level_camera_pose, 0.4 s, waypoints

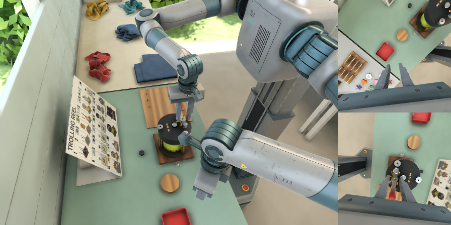R 82 666 572, 0 100 0, -97 0 -22, 34. L 121 609 242, 0 100 0, 44 0 90, 31. Base. Camera 874, 2 74 67, 100 -3 0
R520666393500600500403500478034 L530652311500600500544500590031 B500500500

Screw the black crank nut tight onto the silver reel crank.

R512650391500600500408500460034
